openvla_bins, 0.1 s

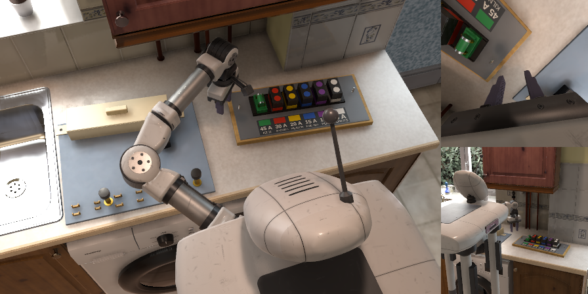R 10 -128 1410, 2 51 86, -42 79 -45, 41. Base. Camera 1252, -1 -51 -86

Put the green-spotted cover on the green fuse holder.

109 134 125 129 139 145 94 128 128 128
